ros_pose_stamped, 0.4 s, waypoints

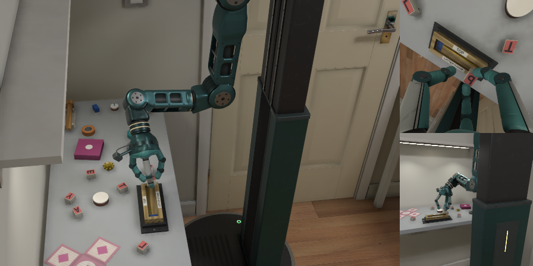R 327 151 84, -14 21 -97, -3 -98 -21, 36, tips 0 -32 152, 20 12 153, -21 12 153. Base. Camera 422 1397 1258, -15 -77 -62, -99 17 3
pose: {position: {x: 0.3268, y: 0.1510, z: 0.0844}, orientation: {x: -0.992, y: 0.005, z: 0.070, w: 0.105}}
gripper: {position: 0.0364}
thumb: {thumb_x: 0.0000, thumb_y: -0.0321, thumb_z: 0.1521}
index: {index_x: 0.0204, index_y: 0.0118, index_z: 0.1532}
middle: {middle_x: -0.0206, middle_y: 0.0119, middle_z: 0.1532}
base: {forward: 0.0000, left: 0.0000, turn_left: 0.000}

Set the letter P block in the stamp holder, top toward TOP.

pose: {position: {x: 0.3301, y: 0.1514, z: 0.0810}, orientation: {x: -0.992, y: 0.004, z: 0.071, w: 0.104}}
gripper: {position: 0.0216}
thumb: {thumb_x: 0.0000, thumb_y: -0.0322, thumb_z: 0.1522}
index: {index_x: 0.0158, index_y: 0.0090, index_z: 0.1513}
middle: {middle_x: -0.0163, middle_y: 0.0093, middle_z: 0.1517}
base: {forward: 0.0003, left: 0.0000, turn_left: -0.001}
